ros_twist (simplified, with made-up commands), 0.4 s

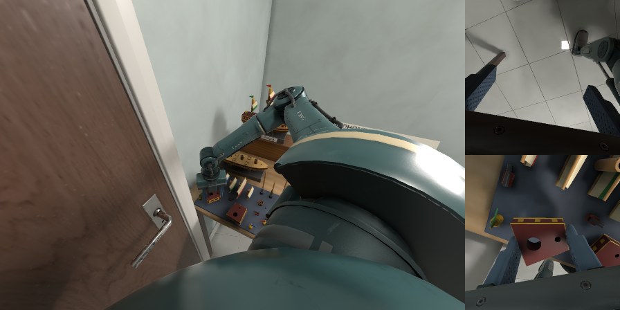R 399 -301 63, 0 1 -100, -62 -79 -1, 54. L 76 426 76, -1 1 -100, -1 -100 -1, 110. Base. Head -49 41. Camera 85 -63 626, 49 -57 -66, -75 -66 0

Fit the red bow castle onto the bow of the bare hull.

right_twist: {linear: {x: -0.028, y: -0.164, z: 0.101}, angular: {x: -0.01, y: 0.00, z: -0.46}}
right_gripper: {position: 0.048}
left_twist: {linear: {x: 0.000, y: 0.000, z: 0.000}, angular: {x: 0.00, y: 0.00, z: 0.00}}
left_gripper: {position: 0.110}
cmd_vel: {linear: {x: 0.000, y: 0.000}, angular: {z: 0.000}}
head: {pan: 0.00, tilt: 0.00}
